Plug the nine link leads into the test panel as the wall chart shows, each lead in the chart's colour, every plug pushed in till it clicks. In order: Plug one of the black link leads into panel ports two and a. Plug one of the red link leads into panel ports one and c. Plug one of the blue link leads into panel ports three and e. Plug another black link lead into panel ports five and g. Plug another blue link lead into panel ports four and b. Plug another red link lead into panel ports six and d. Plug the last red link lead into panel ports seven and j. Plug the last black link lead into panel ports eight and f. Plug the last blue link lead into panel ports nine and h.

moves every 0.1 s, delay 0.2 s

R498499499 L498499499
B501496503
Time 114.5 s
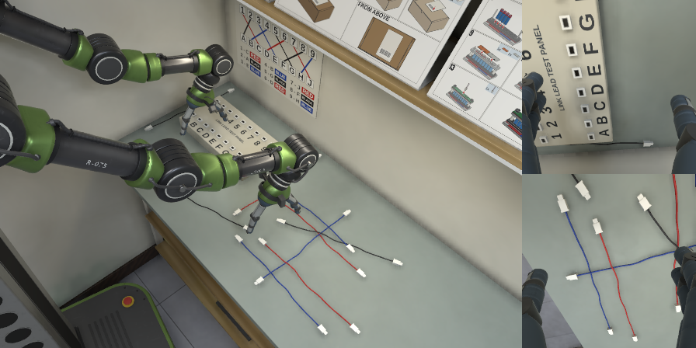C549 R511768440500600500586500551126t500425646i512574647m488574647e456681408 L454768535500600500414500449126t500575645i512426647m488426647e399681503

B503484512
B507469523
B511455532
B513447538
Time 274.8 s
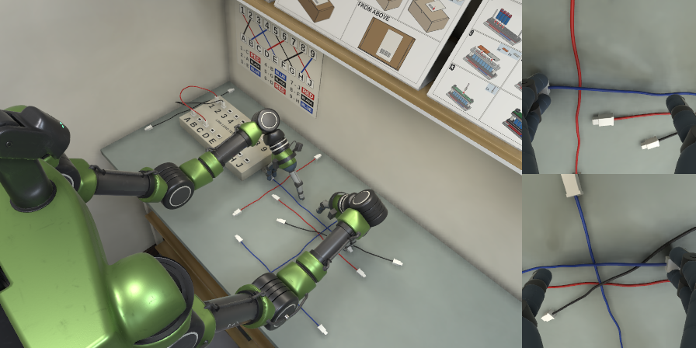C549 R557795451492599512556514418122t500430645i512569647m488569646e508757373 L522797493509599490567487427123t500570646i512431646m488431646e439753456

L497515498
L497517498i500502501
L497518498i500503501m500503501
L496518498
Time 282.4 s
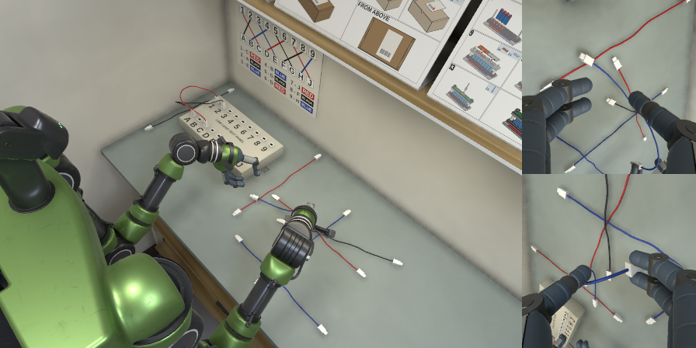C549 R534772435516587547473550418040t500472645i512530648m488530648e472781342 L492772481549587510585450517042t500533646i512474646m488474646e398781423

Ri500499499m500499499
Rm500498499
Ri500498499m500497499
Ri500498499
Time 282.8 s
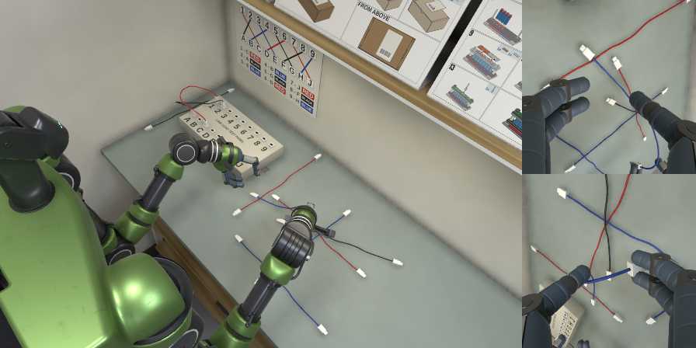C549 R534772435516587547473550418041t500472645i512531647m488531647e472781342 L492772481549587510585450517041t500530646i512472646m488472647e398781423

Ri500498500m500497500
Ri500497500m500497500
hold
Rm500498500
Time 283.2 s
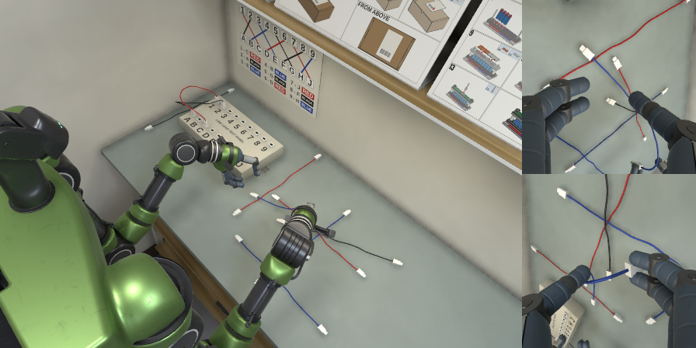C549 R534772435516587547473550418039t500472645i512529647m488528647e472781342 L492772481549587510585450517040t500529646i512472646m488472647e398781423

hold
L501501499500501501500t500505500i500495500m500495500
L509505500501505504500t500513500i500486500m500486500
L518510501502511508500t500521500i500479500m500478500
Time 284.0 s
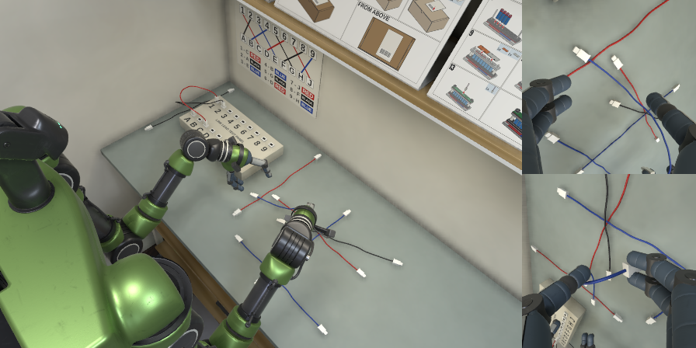C549 R534772435516587547473550418037t500472645i512526647m488526647e472781342 L498776481542591506591458505087t500553646i512449647m488449647e403780427

L528522495503530516500
L523524494501529515500
L515526494499525513500i500499500
L508525495498519511500
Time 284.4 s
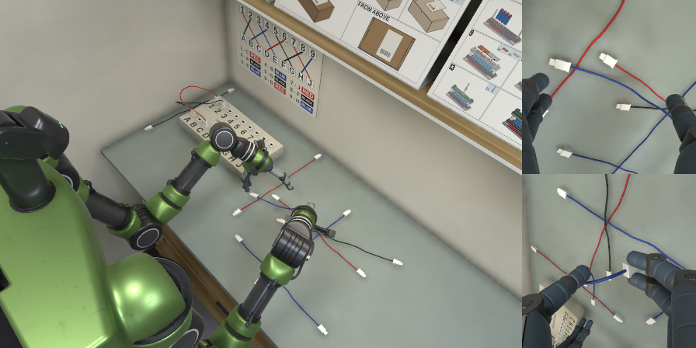C549 R534772435516587547473550418037t500472645i512526647m488527646e472781342 L508783480525597500593476472122t500570646i512431647m488432647e417774436

L503518496498512507500
Ri500501500m500500501
hold
hold
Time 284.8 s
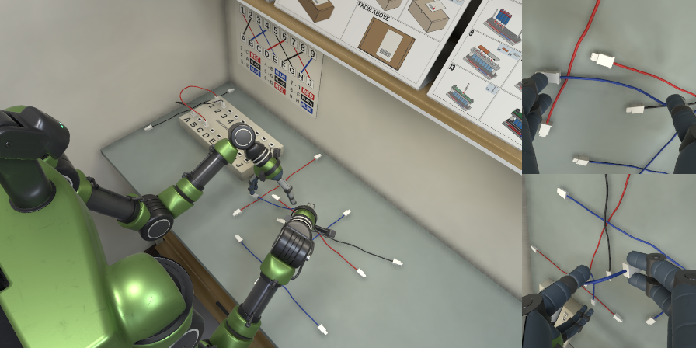C549 R534772435516587547472550418037t500472645i512526647m488527646e472781342 L511791478513599494587486453122t500570646i512431647m488431647e424770441

hold
hold
hold
hold
L500500500
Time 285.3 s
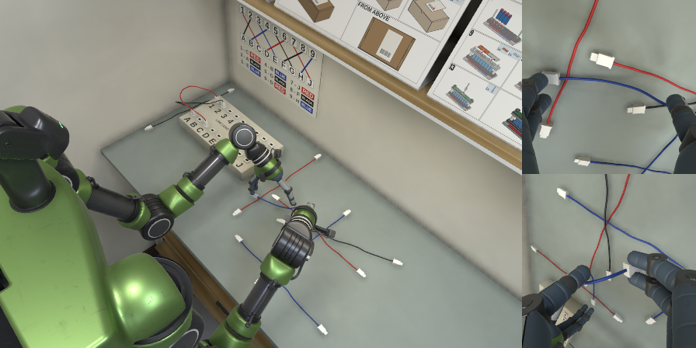C549 R534772435516587547472550418038t500472645i512527647m488527647e472781342 L511791478512599493587486453122t500570646i512431647m488431647e425769441

hold
hold
Rm500500499
Ri500500499
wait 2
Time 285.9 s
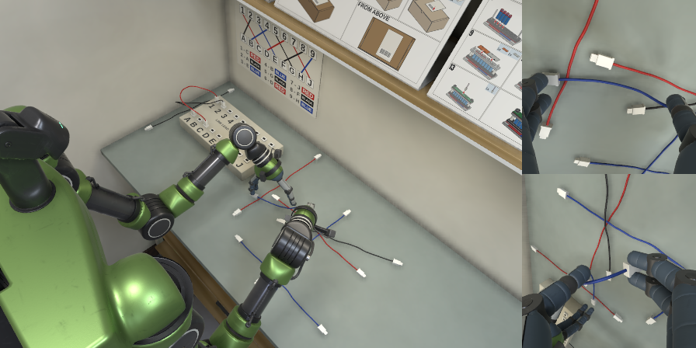C549 R534772435516587547473550418038t500472645i512527647m488527647e472781342 L511791479512599493587486453122t500570646i512431647m488431647e425769441

hold
L499500499
Ri500500501 L501503498500502500500
Rm500500501 L504507496500503500500
L504508496500503501500
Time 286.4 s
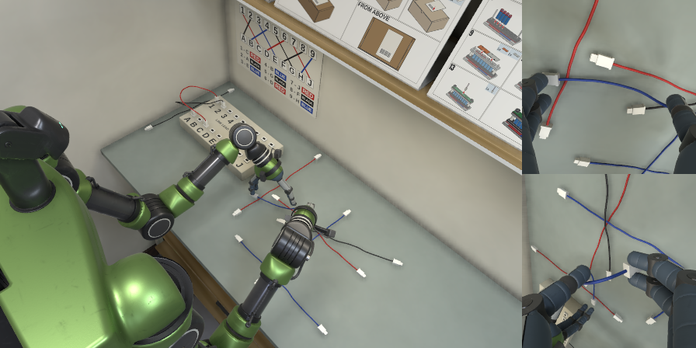C549 R534772435516587547473550418038t500472645i512527646m488527646e472781342 L511791479513599493587486453122t500570646i512431647m488431647e425769441

L502507498
Rm500499500 L500505499500501500500
L500505499
L499505499
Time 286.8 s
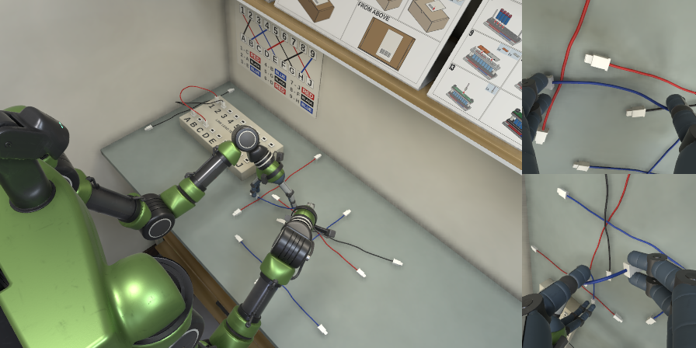C549 R534772435516587547472550418038t500472645i512527647m488527647e472781342 L512794478511599493586486450122t500570646i512431647m488431647e426769441

L499506499
L499506499
L499507499
L498509499
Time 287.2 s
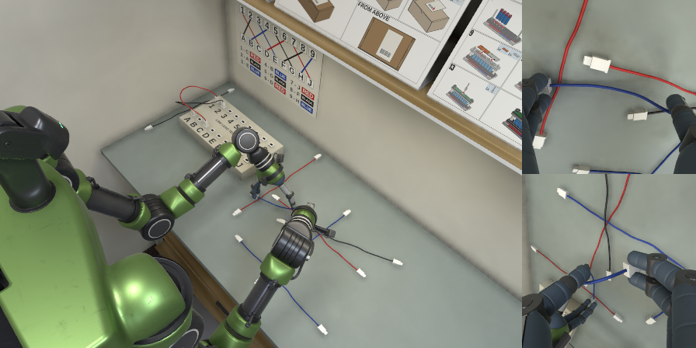C549 R534772435516587547473550418038t500472645i512527647m488527647e472781342 L512795478512599493585486450122t500570646i512431647m488431647e425769441

L498512499i500502500
L498512499
L497514499
L497516499i500503501
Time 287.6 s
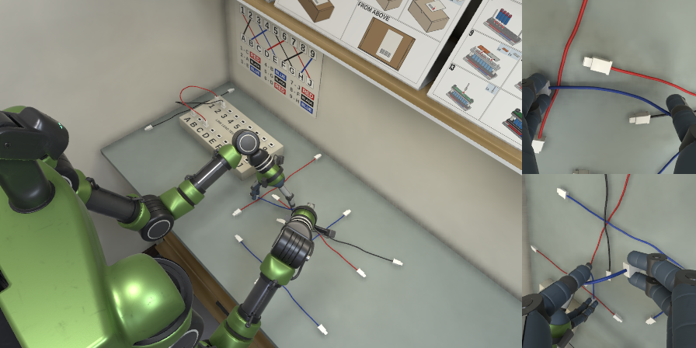C549 R534772435516587547473550418038t500472645i512527647m488527647e472781342 L512797478511599493586487450123t500570646i512429646m488431646e425769441

L497518499
Rm500499499 L497519498i500504502
L497521498m500501501
Lm500501502
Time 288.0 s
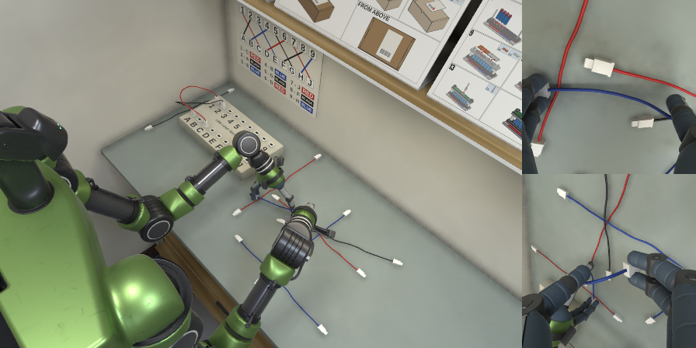C549 R534772435516587547473550418038t500472645i512527647m488527647e472781342 L512799478510599495586489450124t500570646i512429645m488430646e425769440

L496517499i500506503
L496511499m500502503
L497505500i500507503m500503502
L497499500i500508503m500503502
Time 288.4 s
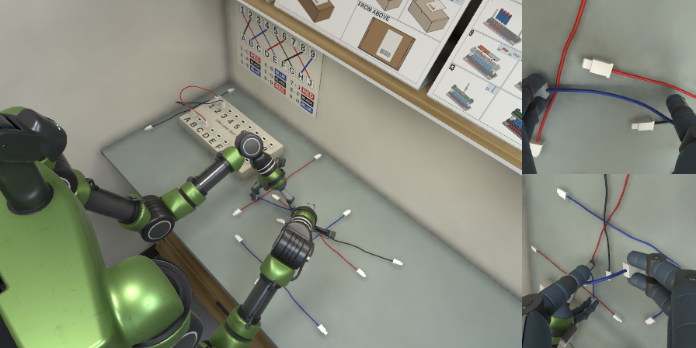C549 R534772435516587547472550418038t500472645i512527647m488527646e472781342 L512799477507600497586492449125t500570646i512428645m488429645e426769440

L498494500
Ri500500499m500500501 L499491500i500508503
L500489500
L501490499i500505501
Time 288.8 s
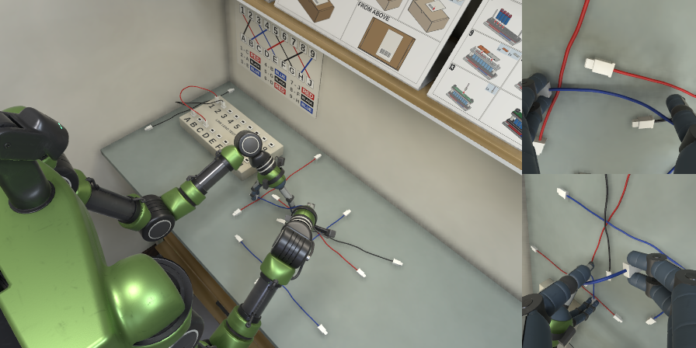C549 R534772435516587547473550418038t500472645i512527647m488527646e472781342 L512798478508600495586490450122t500570646i512430647m488432647e426769441

R499499499 Lm500498499
Li500502500m500496499
Lm500495498
Ri500500501 Li500501500
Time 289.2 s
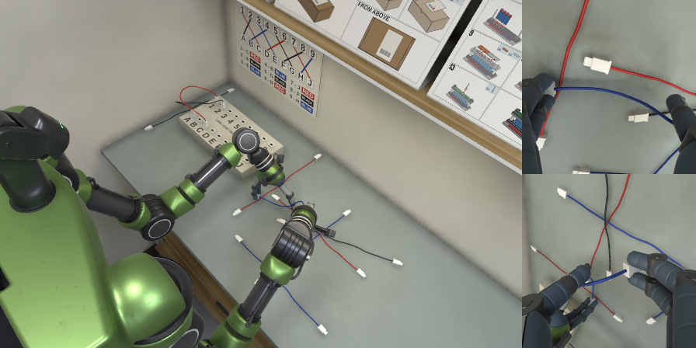C549 R534772435516587547473550418038t500472645i512527646m488527647e472781342 L512796478511599493586486450119t500570646i512434648m488435649e425769441

Li500501500m500495498
Rm500500499 Li500501500m500495498
L499499500i500501500m500495498
L499494500i500501500m500495498
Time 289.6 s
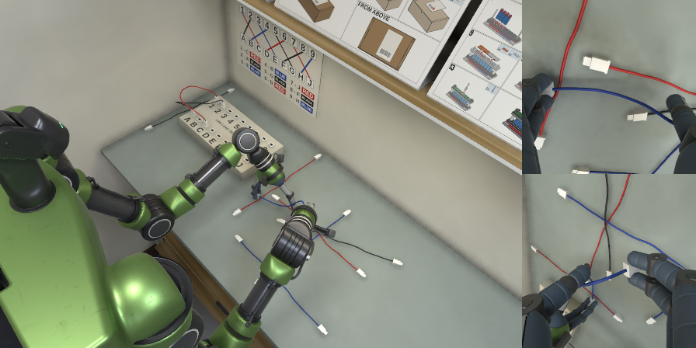C549 R534772435516587547473550418038t500472645i512527647m488527647e472781342 L513795478512599493585486450121t500570646i512433647m488433648e425769441

L499487499i500501500m500495498
L500480498
L501477496
L501482496
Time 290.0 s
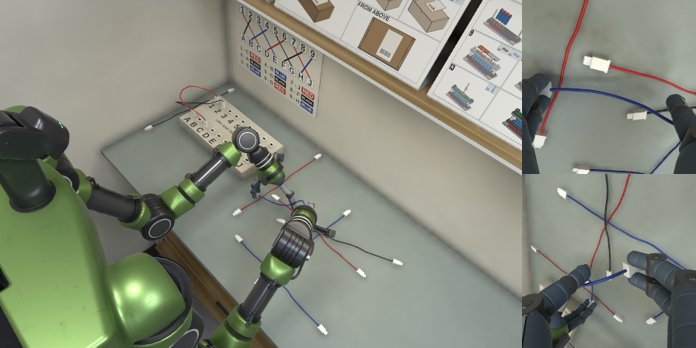C549 R534772435516587547473550418038t500472645i512527647m488527646e472781342 L512794478512599493585486450123t500570646i512431646m488431647e425769441

L501489497
Lm500498499
Rm500499500 Li500503501
hold
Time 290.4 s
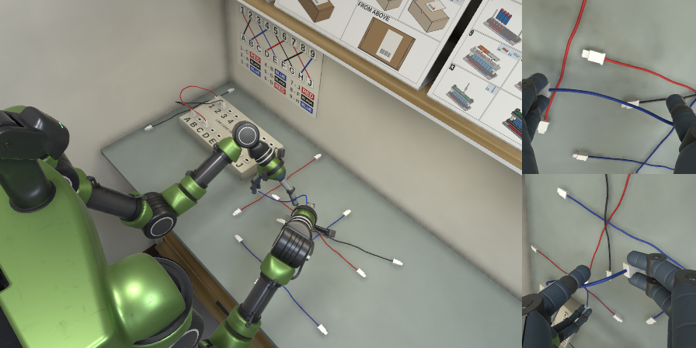C549 R534772435516587547473550418038t500472645i512527647m488527646e472781342 L513788477512599493586486450123t500570646i512430646m488430646e427768442

hold
R498487499503500498500m500499501 L498487500502497496500
R497476498505500495500 L496474502504492491500m500498500
R496472497506500494500 L490463506505484485500
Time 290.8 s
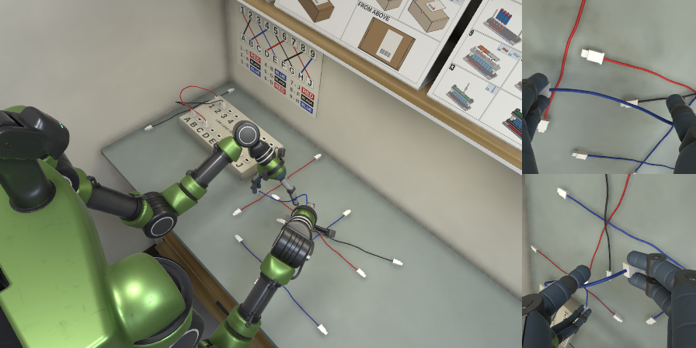C549 R534772435516587547472550418038t500472645i512527647m488527646e472781342 L513788477512599493585486450123t500570646i512431646m488430646e427768442

R495479496505500495500 L484461509503477482500m500499500
R495496497502500498500 L476469513499471482500
R495512498500500501500i500501499 L471478515496469484500i500503501
R496527499497500503500m500500499 L465489517493468485500
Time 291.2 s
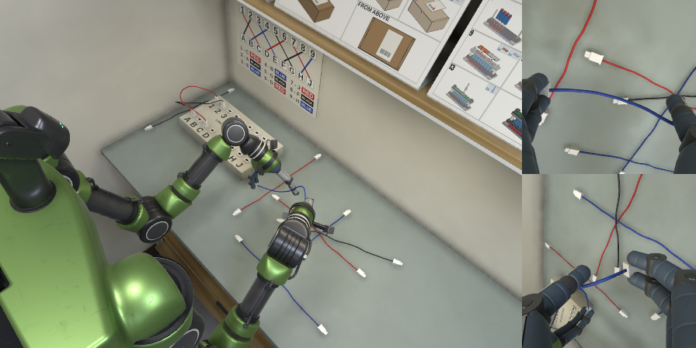C549 R533765435520583552475556421038t500472645i512527647m488527647e471781342 L511779479525597500589476462123t500570646i512431646m488430647e422771439

R497534499496500504500 L461494517491468485500
R497533499495500504500 L461496515492472487500
R496526499496500503500 L465494511494478489500i500502501
R497516499i500500501 L477495506497486493500
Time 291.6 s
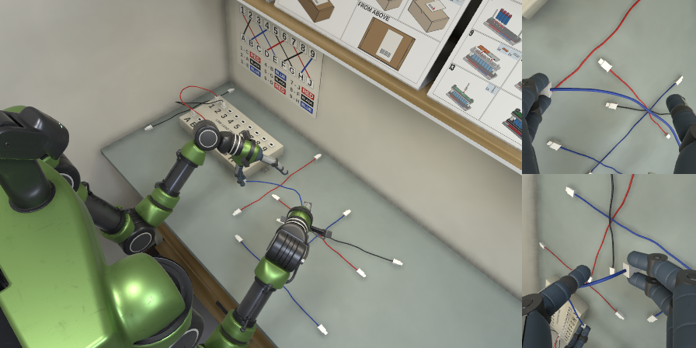C549 R532771434519584551474554420038t500472645i512527646m488527647e469782339 L501773484541591506591459497122t500570646i512431647m488431647e409777433

R498508499499500501500
L496499500
hold
hold
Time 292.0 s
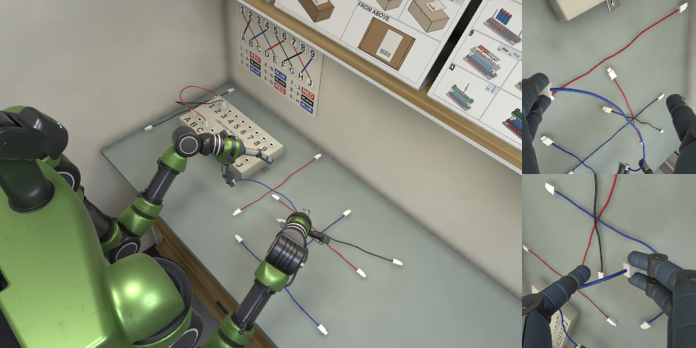C549 R531778434516586548473550418038t500472645i512527646m488527646e467782338 L493771487549587510585450517122t500570646i512431647m488431647e401780427

hold
L498499499t500493500i500500501m500499500
L497500498t500489500i500499500
L496500498
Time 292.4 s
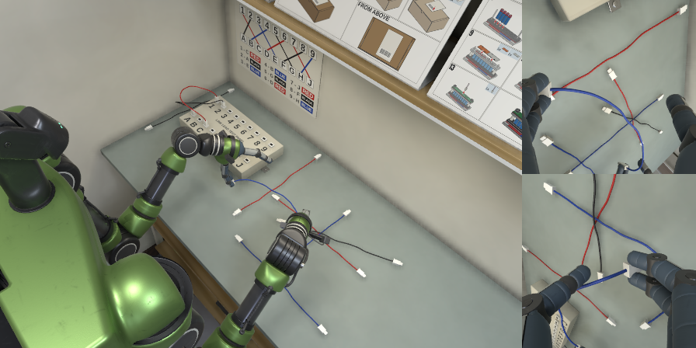C549 R531778434516587547473550418038t500472645i512527647m488527646e467782338 L492772487549587510585450517122t500570646i512431647m488431647e401780427

L496500497t500490500i500499500
L497500497t500490500
L497500497t500490500
L497500497t500490499
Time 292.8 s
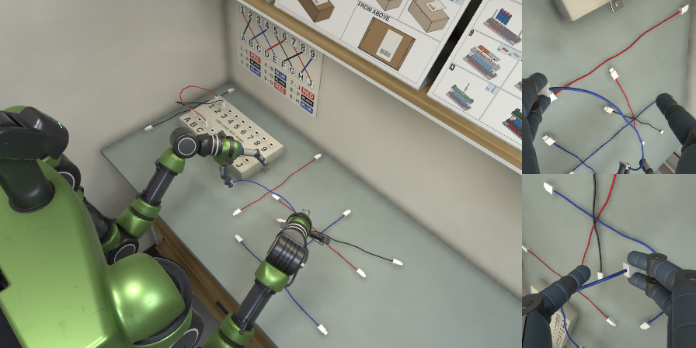C549 R531778434516587547473550418038t500472645i512527647m488527646e467782338 L491772487549587510585450517111t500558646i512429647m488430647e400781426

L497499497t500490500
L497499497t500489500
L497500497t500488500
L497500497t500489500
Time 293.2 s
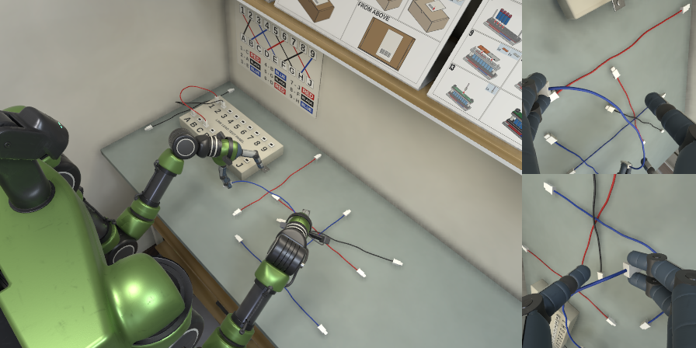C549 R531778434516587547473550418038t500472645i512527647m488527646e467782338 L491772486549587510585450517099t500545646i512429647m488430647e399781425

L496500497t500488500
L496500497t500498499i500502501m500503501
L496500497t500489497i500512503m500512503
L497500497t500479492i500523505m500523504
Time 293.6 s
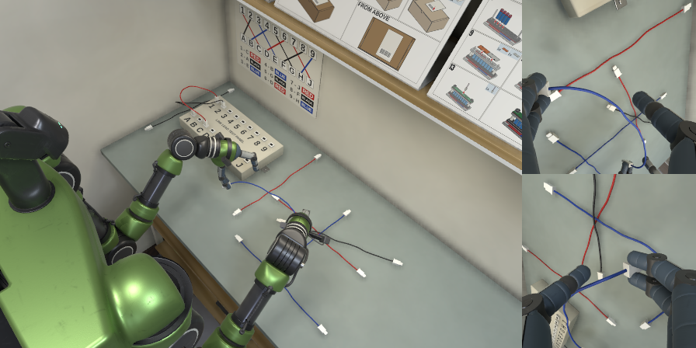C549 R531778434516587547473550418038t500472645i512527647m488527646e467782338 L490772485549587510585450517086t500532646i512429647m488430647e399781425

L497500497t500470487i500531504m500531503
L497500496t500478490
Rm500500501 Lt500483493i500523497m500523497
Ri500500499 L498499497t500490498i500517495m500517495
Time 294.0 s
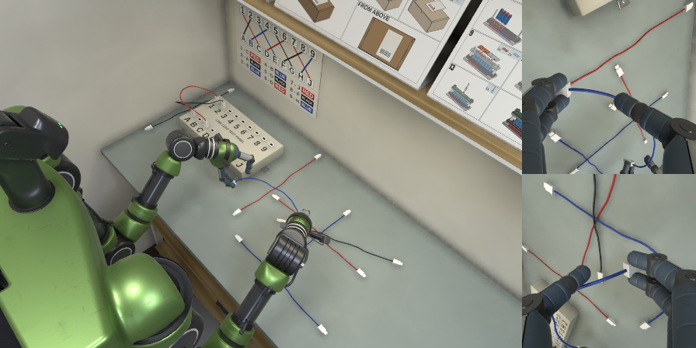C549 R531778434516587547473550418038t500472645i512527647m488527646e467782338 L489772484549587510585450517038t500509637i512453652m488455651e398781424

Lt500481496i500529488m500529489
Lt500528513i500508497m500506498
Lt500538514i500503499m500501500
Lt500547512i500495501m500493502
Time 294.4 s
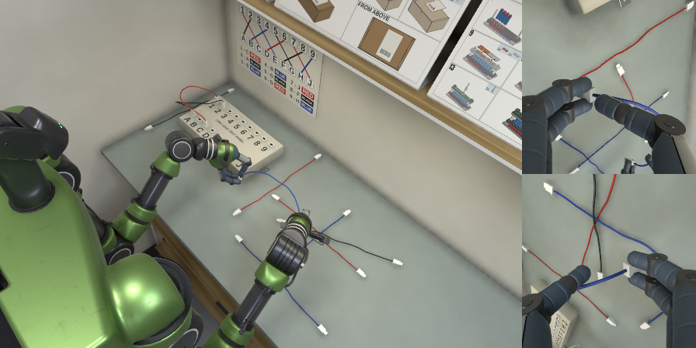C549 R531778434516587547473550418038t500472645i512527646m488527647e467782338 L488772484549587510585450517000t500492633i512479645m488480644e397781423

Rm500499499 Lt500517503i500496501m500495501
Ri500500501 Lt500500499i500497501
Lt500492499
hold
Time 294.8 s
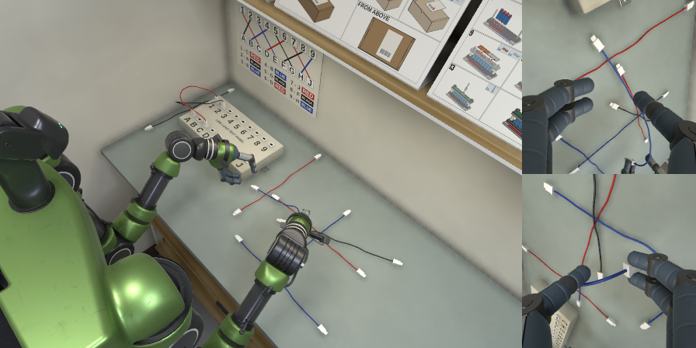C549 R531778434516587547473550418038t500472645i512527646m488527647e467782338 L488772484549587510585450517041t500534647i512476646m488476646e397781423

hold
L508504502501505503500t500502500i500497500m500497501
L517509504503511507500t500511500i500488500m500488501
Rm500501500 L528513506505519512500t500519500i500480500m500480500
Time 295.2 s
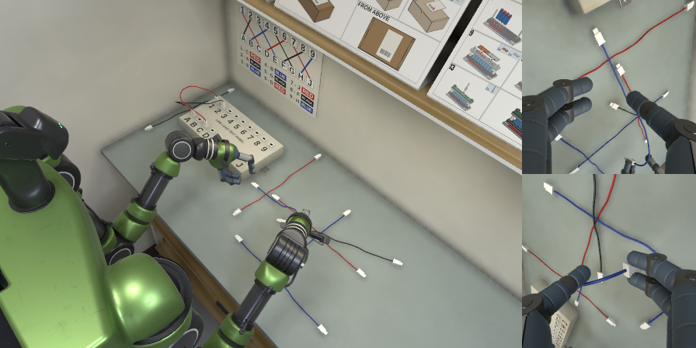C549 R531778434516587547473550418037t500472645i512527647m488527647e467782338 L488772484549587510585450517035t500527646i512475647m488475646e397781423

L534515506507525514500t500525500i500474500m500475500
L535515505508530515500t500527500i500472500m500472500
L532514503507532515500t500527500i500476500m500475500
L528514502506533514500t500518499i500482499m500481499
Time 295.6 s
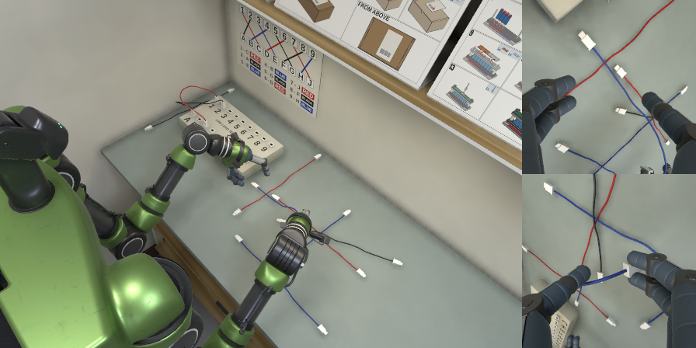C549 R531778434516587547473550418038t500472645i512527647m488527647e467782338 L497777486539592506592461496077t500548646i512454647m488454647e405779430

L524515501504533513500m500490499
Rm500499500 L519518500502534512500
L515520499500533512500i500498500
L509521498498529510500
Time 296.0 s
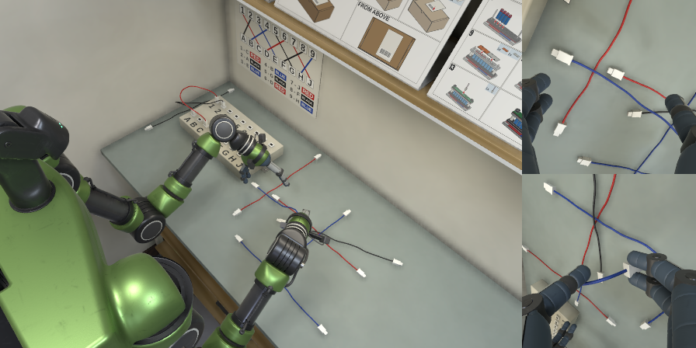C549 R531778434516587547473550418038t500472645i512527647m488527647e467782338 L506783486524597500589478460120t500569646i512432647m488432647e418772441

L504520497497523508500
Ri500500499 L500514497497515505500
hold
hold
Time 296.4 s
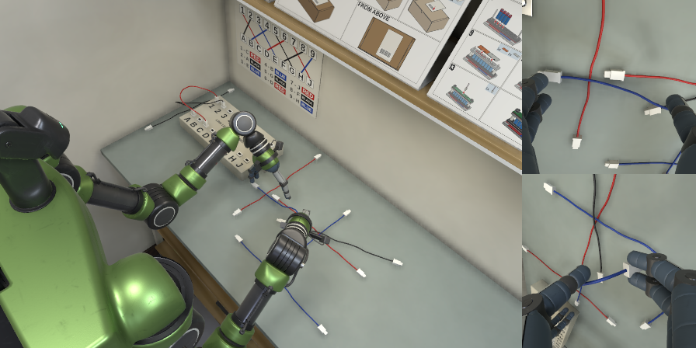C549 R531778434516587547473550418038t500472645i512527647m488527647e467782338 L509790486512599492574486434122t500570645i512431647m488432647e427765448

hold
hold
L502504498500500500500
Ri500500501 L504509496500501500500
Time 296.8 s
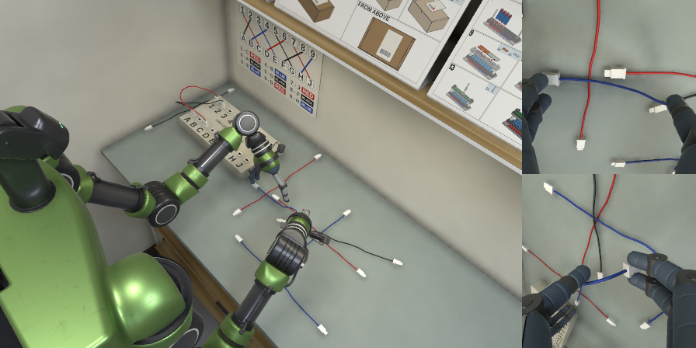C549 R531778434516587547473550418038t500472645i512527646m488527647e467782338 L509791485510599490571486431122t500570645i512431647m488432647e429764449

L504510496
L502508497
L500506498500501500500
L499505499
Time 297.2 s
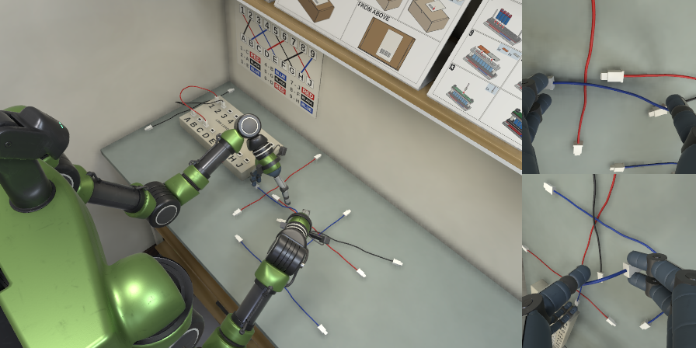C549 R531778434516587547473550418038t500472645i512527647m488527647e467782338 L510793485510599490570486430122t500570645i512431647m488432647e429764448

L499505499
L499505499
L499506499
L499507499
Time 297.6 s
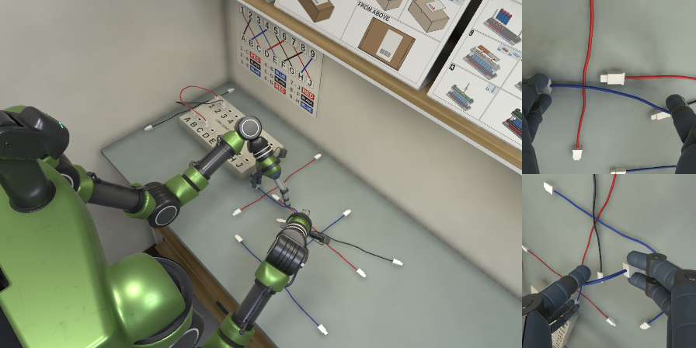C549 R531778434516587547473550418038t500472645i512527647m488527647e467782338 L510795485510599490570486430122t500570645i512431647m488432647e429764448

L498508499
L498510499
L498512499
Ri500501500 L498515498
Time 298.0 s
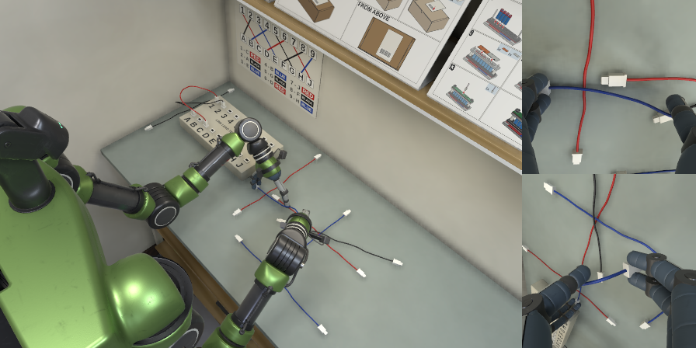C549 R531778434516587547473550418038t500472645i512527647m488527647e467782338 L510797485510599491570487430122t500570645i512430646m488431646e429765448

L497517498
L497519498i500502501
L496519498
L496521498i500503501m500503501
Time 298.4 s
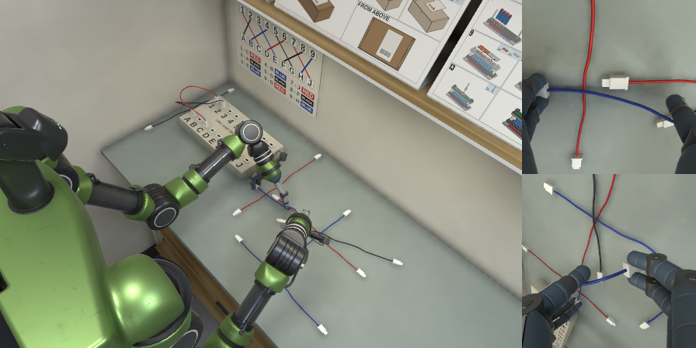C549 R531778434516586548473550418038t500472645i512527647m488527647e467782338 L510799484508599493570489429124t500570645i512429646m488429646e429765447

Ri500500499 Li500504502m500504502
L496518499
L496512500i500505502m500505503
L497505500i500506502m500506503
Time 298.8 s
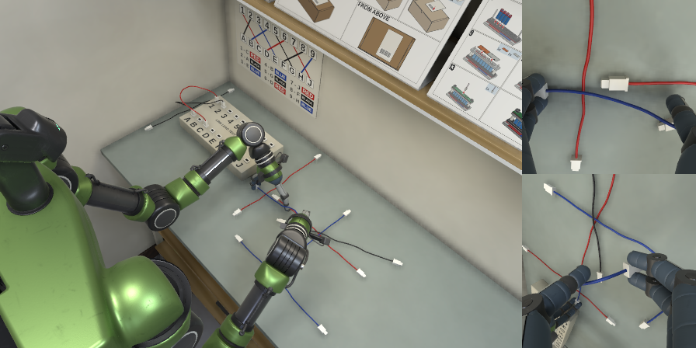C549 R531778433516586548472550418038t500472645i512527646m488527647e467782338 L510799484506600496570492429125t500570645i512428645m488428645e429765447

Rm500501500 L497499501i500506503m500506504
Ri500501501 L498494501i500506503m500506503
L499491500
L500489499i500505502
